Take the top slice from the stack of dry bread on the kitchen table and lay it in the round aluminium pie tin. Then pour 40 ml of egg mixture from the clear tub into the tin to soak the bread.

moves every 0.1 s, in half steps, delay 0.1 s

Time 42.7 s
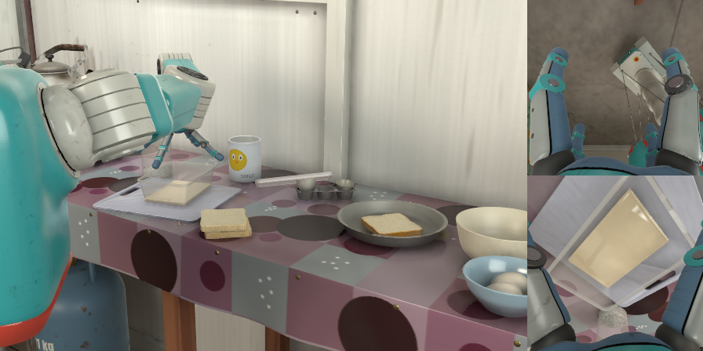C517 R454592591499600500406499534126t500395599i604500600m500604601r396500600e466543519 L378556524500600499599500515126t500573623i573500623m500427623r427500623e311514498

R503524493
R503532493499498498500
R501532494
R500526496500500500500
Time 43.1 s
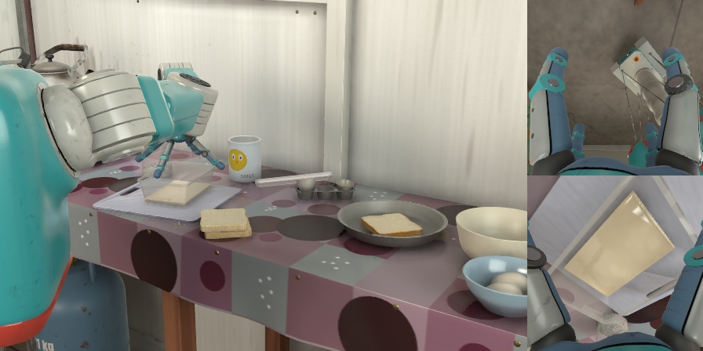C517 R454598590500600500406500533126t500395599i604500600m500604601r396500600e467546519 L378556524500600499599500515126t500573623i573500623m500427623r427500623e311514498

R499514498
hold
hold
hold
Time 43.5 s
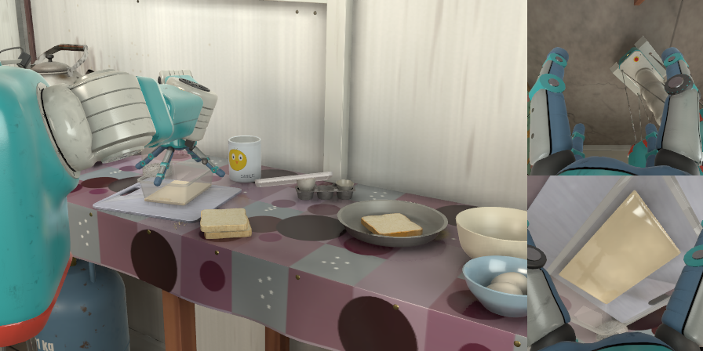C517 R454601590500600500406500534126t500395599i604500600m500604601r396500600e467548518 L378556524500600499599500515126t500573623i573500623m500427623r427500623e311514498

Rt500502503i496500504m500497503r504500504
Rt500511510i488500511m500488510r512500511
Rt500512510i489500509m500489509r511500509
Rt500512509i494500504m500494504r506500504
Rt500509506i510500490m500500499r490500489
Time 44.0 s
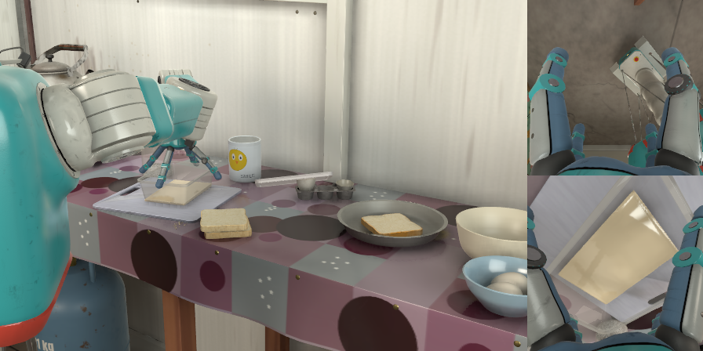C517 R454601590500600500406500534126t500405608i595500610m500592612r406500610e467548518 L378556524500600499599500515126t500573623i573500623m500427623r427500623e311514498

Rt500507505
Rt500505504m500514486
Rt500511508
Rt500511508m500513487
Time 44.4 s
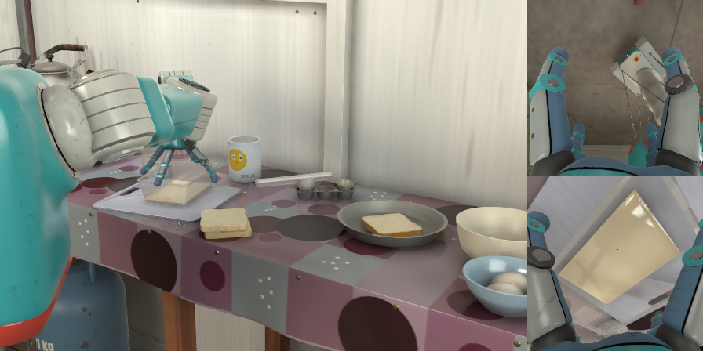C517 R454601590500600500406500534126t500414614i603500601m500595610r399500604e467548518 L378556524500600499599500515126t500573623i573500623m500427623r427500623e311514498

Rt500512508
Rt500511504
Rt500510502
hold
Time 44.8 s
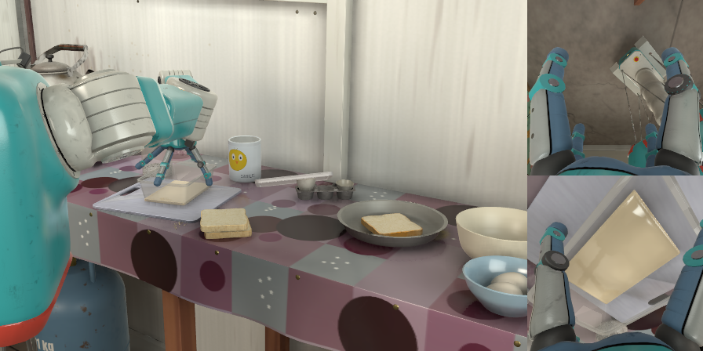C517 R454601590500600500406500534126t500428623i603500601m500604601r398500603e467548518 L378556524500600499599500515126t500573623i573500623m500427623r427500623e311514498

Rt500502500
Rt500499500
Rt500498500
hold
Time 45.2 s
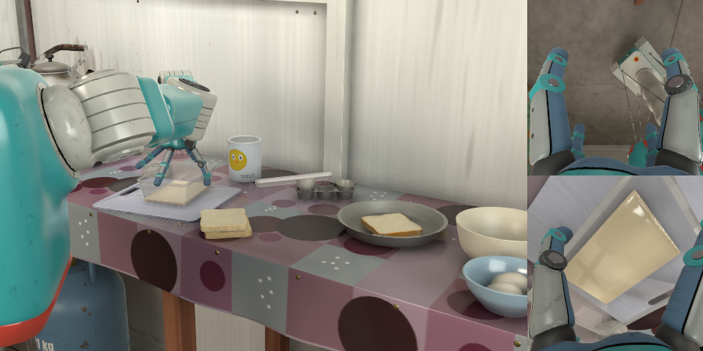C517 R454601590500600500406500534126t500432623i603500601m500604601r398500603e467548518 L378556524500600499599500515126t500573623i573500623m500427623r427500623e311514498

hold
Rt500491496i498500502m500497503r499500499
Rt500491497i498500503
Rt500501500i489500509m500489509r507500506
Rm500493505r510500507
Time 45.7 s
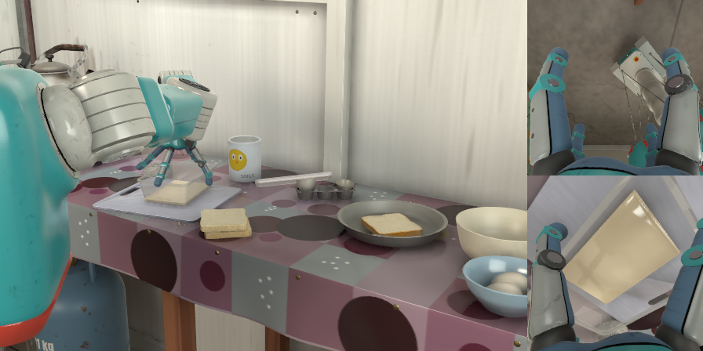C517 R454601590500600500406500534126t500425621i601500603m500601604r399500603e467548518 L378556524500600499599500515126t500573623i573500623m500427623r427500623e311514498

Ri488500508m500496503
Ri488500508m500500499r506500503
Ri501500499m500502497r494500495
Rm500514486
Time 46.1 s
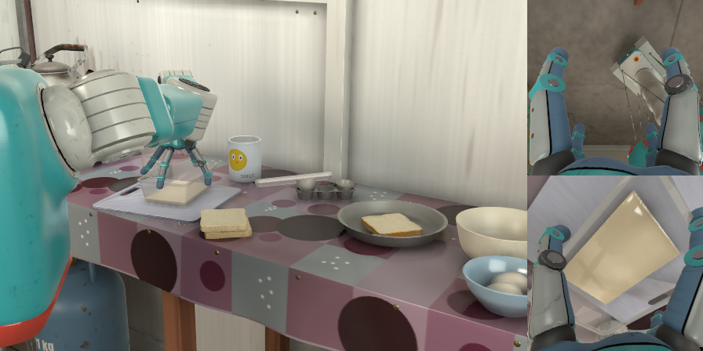C517 R454601590500600500406500534126t500430623i591500611m500591613r408500611e467548518 L378556524500600499599500515126t500573623i573500623m500427623r427500623e311514498

Rt500501500i503500498
Rt500502500
Rt500503500
Rt500503500
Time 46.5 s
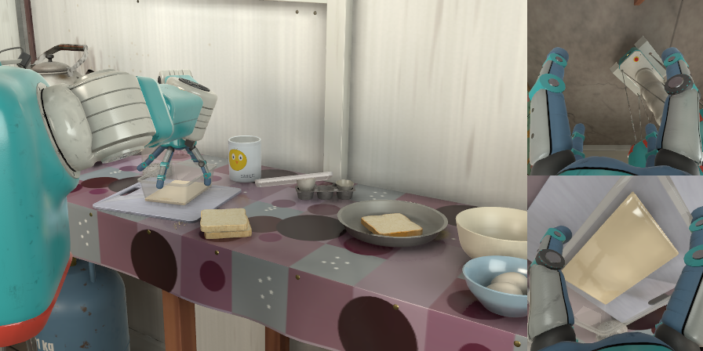C517 R454601590500600500406500534126t500431623i593500610m500601604r402500606e467548518 L378556524500600499599500515126t500573623i573500623m500427623r427500623e311514498

Rt500503501
Rt500500501
Rt500499500
Rt500498500
Rt500498500
Rt500497500
Rt500489496i496500503m500499501r503500503
Rt500494498i492500506m500496505r507500506
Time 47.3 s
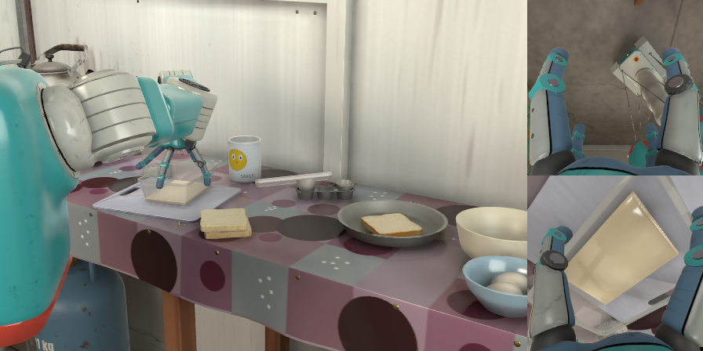C517 R454601590500600500406500534126t500431623i593500610m500603602r401500606e467548518 L378556524500600499599500515126t500573623i573500623m500427623r427500623e311514498

Rt500497499i492500505m500495505r508500505
Rt500505502i501500499m500490507r511500507
Rm500490507r497500497
Rm500489507
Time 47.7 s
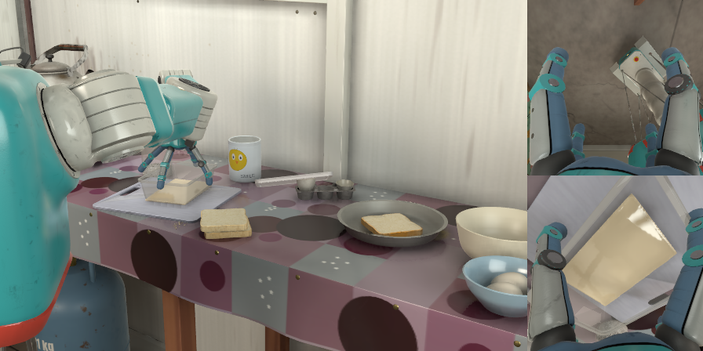C517 R454601590500600500406500534126t500428622i591500611m500595609r408500611e467548518 L378556524500600499599500515126t500573623i573500623m500427623r427500623e311514498

Rm500488508
Rt500499500m500489508
Rt500489495m500488508
Rm500488507
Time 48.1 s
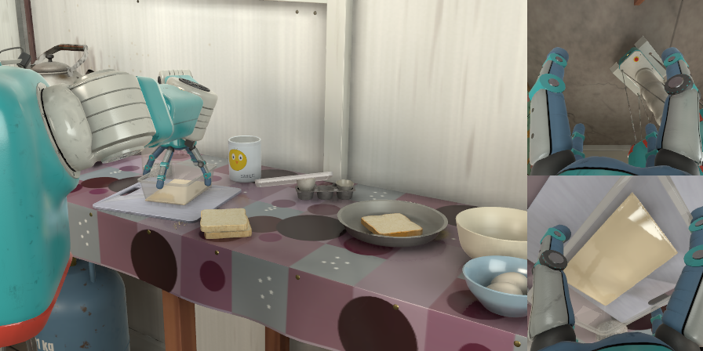C517 R454601590500600500406500534126t500429623i592500610m500582618r404500608e467548518 L378556524500600499599500515126t500573623i573500623m500427623r427500623e311514498

Rm500487505
Rm500487502
Rm500489501
Rm500489500
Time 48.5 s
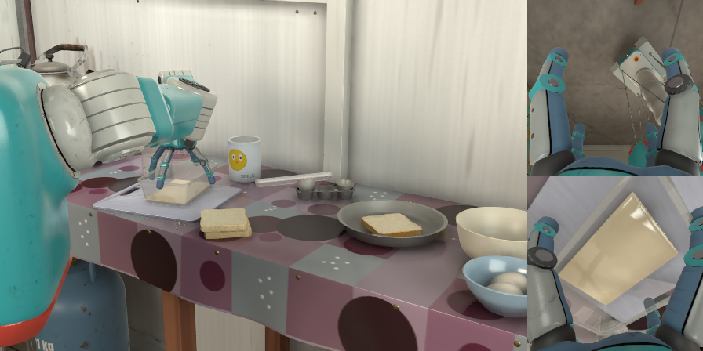C517 R454601590500600500406500534126t500419618i592500610m500567623r404500608e467548518 L378556524500600499599500515126t500573623i573500623m500427623r427500623e311514498

Rm500489500
Rt500507504i499500501m500499500r501500501
Rt500515506i494500504m500497501r506500504
Rt500519507i488500507m500491502r511500508
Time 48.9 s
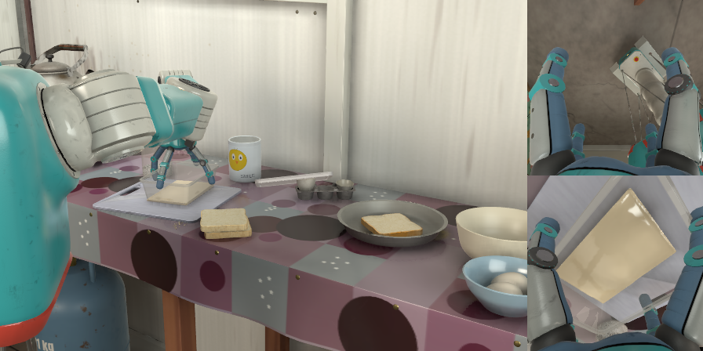C517 R454601590500600500406500534123t500422620i592500611m500559623r405500608e467548518 L378556524500600499599500515126t500573623i573500623m500427623r427500623e311514498

Rt500515504i488500507m500489501r511500507
Rt500508502i490500506m500493501r509500506
Ri490500506m500491501r510500507
Rt500507502i488500507m500489501r511500507
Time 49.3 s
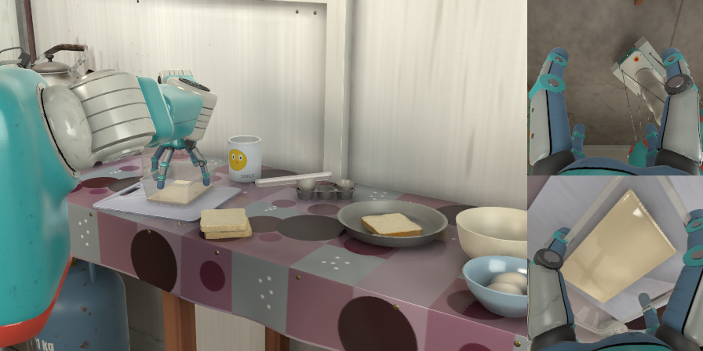C517 R454601590500600500406500534110t500433624i589500612m500557624r408500611e467548518 L378556524500600499599500515126t500573623i573500623m500427623r427500623e311514498

Rt500508502
hold
hold
R501492497
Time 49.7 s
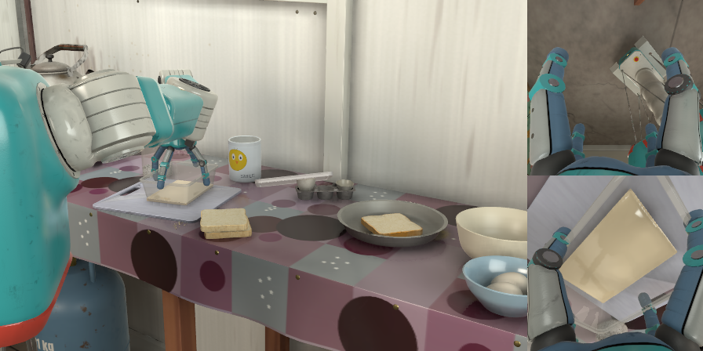C517 R454601590500600500406500534110t500433624i589500612m500556624r408500611e467548518 L378556524500600499599500515126t500573623i573500623m500427623r427500623e311514498

R501484497
R502470499
R502458499
R502446496
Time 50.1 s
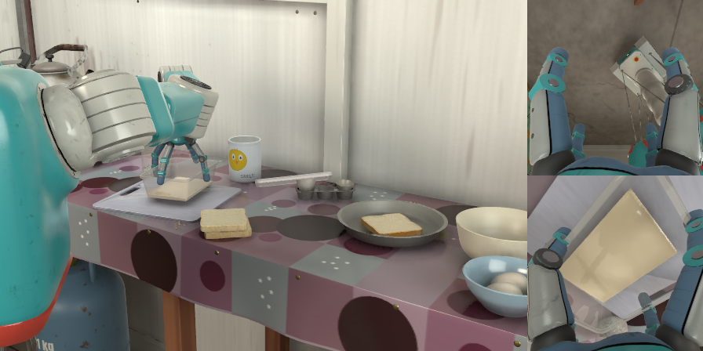C517 R454597590500600500406500534110t500433624i589500612m500556625r408500611e467547518 L378556524500600499599500515126t500573623i573500623m500427623r427500623e311514498

R506440491500498500500
R516442485500494500500
R528450477500492500500
R543464463500490500500
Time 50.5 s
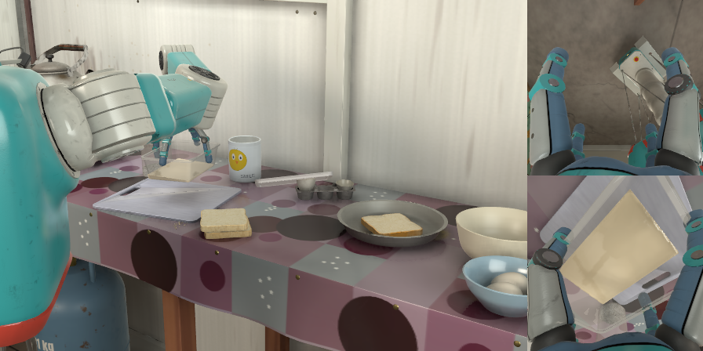C517 R457586588500600500405500531110t500433624i589500612m500556625r408500611e471542518 L378556524500600499599500515126t500573623i573500623m500427623r427500623e311514498

R557476452500486500500
R569486444500484500500 L501496497
R571492441500482500500
R574496437500482500500
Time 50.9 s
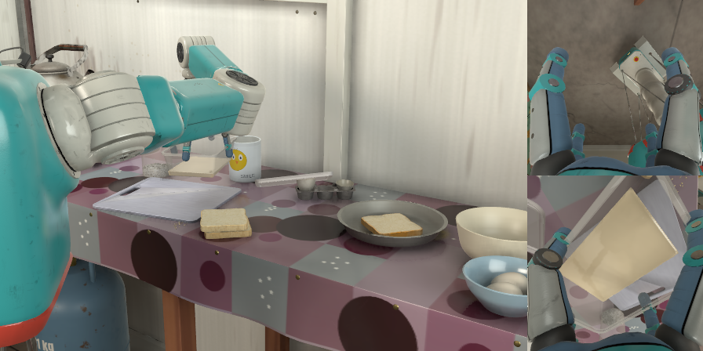C517 R469582578500600500402500521110t500433624i589500612m500556625r408500611e488544512 L378556524500600499599500515126t500573623i573500623m500427623r427500623e311514498

R575498438500482500500e579496442
R576498440500482500500
R576496440498482501500
R575496443497482499500i488501507r510501507
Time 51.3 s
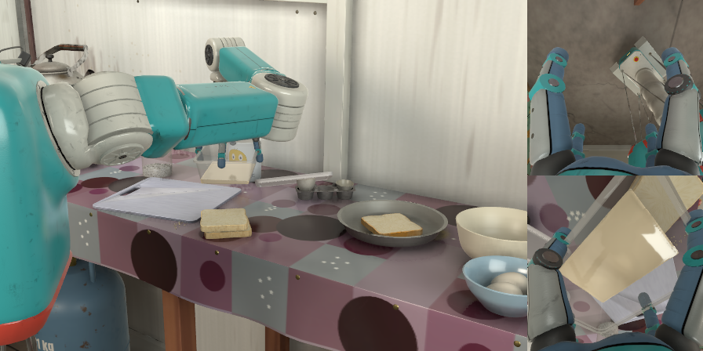C517 R485583565500600500400500507110t500433624i589500612m500556625r408500611e505544499 L378556524500600499599500515126t500573623i573500623m500427623r427500623e311514498

R577496446496482498500
R578496448496482498500i488501507r510501507
R579496450496484498500i488501507r511501507
R583494452495484496500i488501507r511501507
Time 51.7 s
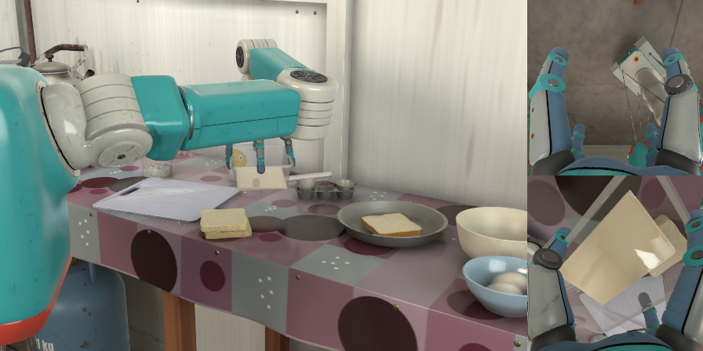C517 R502583553502600498400502494110t500433624i589500613m500556625r408500611e516541487 L378556524500600499599500515126t500573623i573500623m500427623r427500623e311514498

R584494454492484495500i488501507r510501507
R585494458491484494500i488502507r510501507
R584496461491486494500i488502507r510502507
R586496464491486494500i488502507r510502507
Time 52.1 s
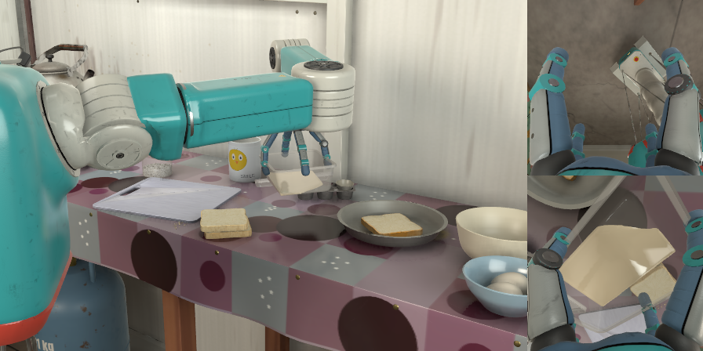C517 R520582544506600493402505482110t500433624i589500613m500556625r408500611e522536477 L378556524500600499599500515126t500573623i573500623m500427623r427500623e311514498

R587494466490486492500i488502507r510502507
R590494466491486489500i488502507r510502507
R588494468490486492500i488502507r511502507
R588494468490486492500i488502507r511502507
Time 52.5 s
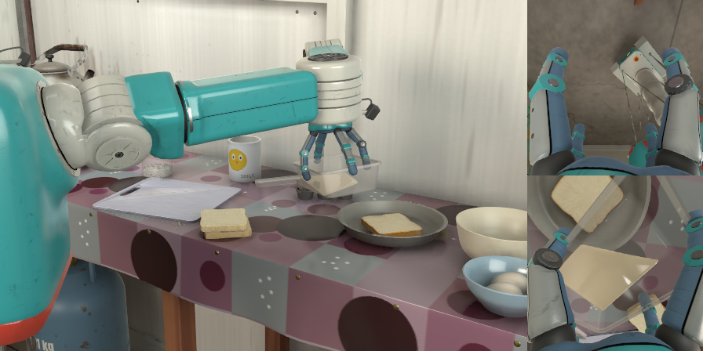C517 R539581537513598487404508472110t500433624i589500613m500556625r407500611e524532472 L378556524500600499599500515126t500573623i573500623m500427623r427500623e311514498

R588494470489486490500i488502507r510502507
R588494470489486490500i488502506r510502506
R588494470490486492500i488502506r510502506
R588494468491484489500i488502506r510502506
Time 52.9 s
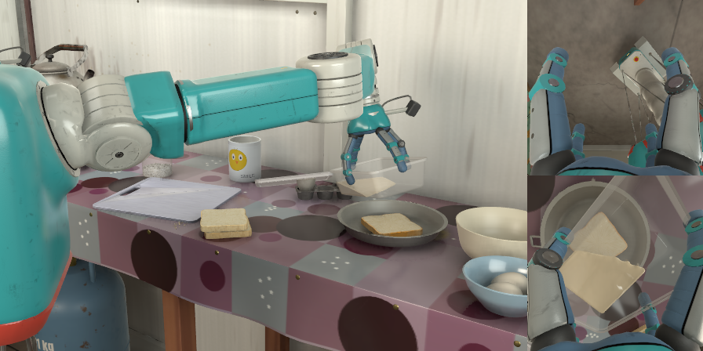C517 R558581530520596480408511461110t500433624i589500612m500556625r408500611e524532472 L378556524500600499599500515126t500573623i573500623m500427623r427500623e311514498

R587494469491484489500i489502507m499489501r510502507
R583494471490486492500i489502507m499489501r510502507
R575496476490488492500i489502507m499489501r510502507
R558498482490490488500i488502507r510502507
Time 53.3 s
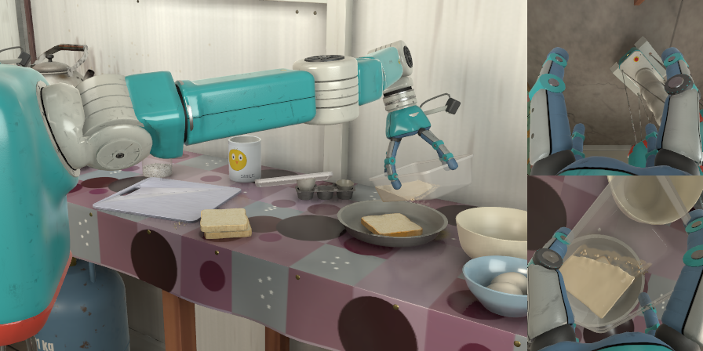C517 R576580523528593475414513451110t500433624i589500613m500556625r408500611e523533474 L378556524500600499599500515126t500573623i573500623m500427623r427500623e311514498

R539500487489494486500i488502507r510502507
R517502494490496488500i488502506m499489500r510502506
R503502501492498488500i488502506m499489500r510502506
R497502502494500490500i488502506m499489500r510502506
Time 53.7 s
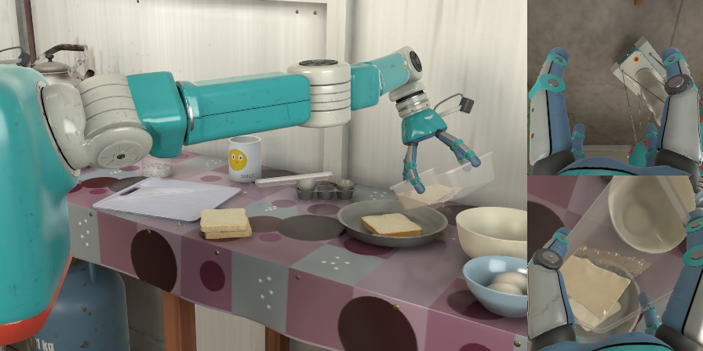C517 R583581521537588469417516446110t500433624i589500613m500556625r408500611e521535479 L378556524500600499599500515126t500573623i573500623m500427623r427500623e311514498

Ri489502507m499489501r510502507
R497498499499500498500i489502507m499489501r510502507
Ri489502507m499489501r510502507
Ri488502507m499489501r510502507
